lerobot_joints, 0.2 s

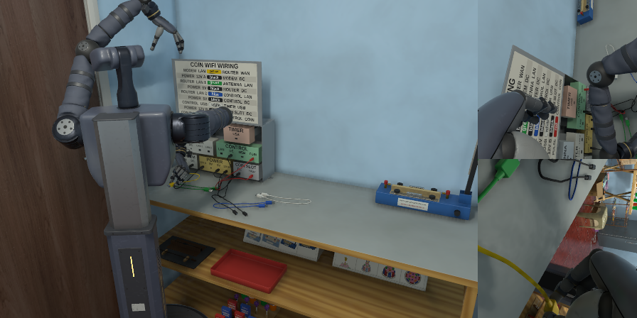R joints 83 19 -116 75 -51 91 -21, 406 -73 839, -43 56 -70, -65 -74 -19, 2, tips 15 34 124, 16 59 125, 7 44 66, -9 41 58, -21 41 53. L joints 143 -3 -85 42 -46 96 156, 423 -94 1450, 15 16 -97, -13 98 15, 96, tips 15 12 123, 21 -106 124, 4 -106 125, -13 -107 122, -28 -104 102. Torso joints 700. Base. Camera -1350 -373 1599, 94 -1 -35, -2 -100 -3
{"right_j1.pos": 83.3, "right_j2.pos": 19.3, "right_j3.pos": -115.9, "right_j4.pos": 75.2, "right_j5.pos": -50.6, "right_j6.pos": 91.1, "right_j7.pos": -20.5, "right_grip.pos": 3, "right_thumb_x.pos": 14.8, "right_thumb_y.pos": 33.7, "right_thumb_z.pos": 124.0, "right_index_x.pos": 15.7, "right_index_y.pos": 58.7, "right_index_z.pos": 125.4, "right_middle_x.pos": 6.8, "right_middle_y.pos": 43.6, "right_middle_z.pos": 65.6, "right_ring_x.pos": -9.5, "right_ring_y.pos": 40.7, "right_ring_z.pos": 57.5, "right_little_x.pos": -21.4, "right_little_y.pos": 40.8, "right_little_z.pos": 52.7, "left_j1.pos": 142.8, "left_j2.pos": -3.5, "left_j3.pos": -85.2, "left_j4.pos": 41.9, "left_j5.pos": -46.4, "left_j6.pos": 96.4, "left_j7.pos": 156.1, "left_grip.pos": 100, "left_thumb_x.pos": 15.1, "left_thumb_y.pos": 12.0, "left_thumb_z.pos": 123.1, "left_index_x.pos": 21.1, "left_index_y.pos": -105.7, "left_index_z.pos": 124.2, "left_middle_x.pos": 4.0, "left_middle_y.pos": -106.2, "left_middle_z.pos": 125.3, "left_ring_x.pos": -12.5, "left_ring_y.pos": -106.9, "left_ring_z.pos": 121.6, "left_little_x.pos": -28.1, "left_little_y.pos": -104.4, "left_little_z.pos": 102.2, "t1.pos": 700.4, "forward.pos": 0.0, "left.pos": 0.0, "turn_left.pos": 0.0}

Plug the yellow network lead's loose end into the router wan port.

{"right_j1.pos": 83.3, "right_j2.pos": 19.6, "right_j3.pos": -115.7, "right_j4.pos": 75.5, "right_j5.pos": -50.4, "right_j6.pos": 90.8, "right_j7.pos": -20.6, "right_grip.pos": 0, "right_thumb_x.pos": 16.8, "right_thumb_y.pos": 48.2, "right_thumb_z.pos": 119.0, "right_index_x.pos": 18.5, "right_index_y.pos": 44.2, "right_index_z.pos": 119.9, "right_middle_x.pos": 6.7, "right_middle_y.pos": 43.6, "right_middle_z.pos": 63.5, "right_ring_x.pos": -10.0, "right_ring_y.pos": 41.5, "right_ring_z.pos": 56.4, "right_little_x.pos": -21.4, "right_little_y.pos": 41.5, "right_little_z.pos": 51.1, "left_j1.pos": 142.8, "left_j2.pos": -3.4, "left_j3.pos": -85.2, "left_j4.pos": 41.9, "left_j5.pos": -46.5, "left_j6.pos": 96.4, "left_j7.pos": 156.1, "left_grip.pos": 100, "left_thumb_x.pos": 15.0, "left_thumb_y.pos": 12.0, "left_thumb_z.pos": 123.1, "left_index_x.pos": 21.1, "left_index_y.pos": -105.6, "left_index_z.pos": 124.2, "left_middle_x.pos": 4.0, "left_middle_y.pos": -106.2, "left_middle_z.pos": 125.3, "left_ring_x.pos": -12.6, "left_ring_y.pos": -106.9, "left_ring_z.pos": 121.5, "left_little_x.pos": -28.2, "left_little_y.pos": -104.4, "left_little_z.pos": 102.2, "t1.pos": 700.3, "forward.pos": 0.1, "left.pos": 0.0, "turn_left.pos": 0.0}
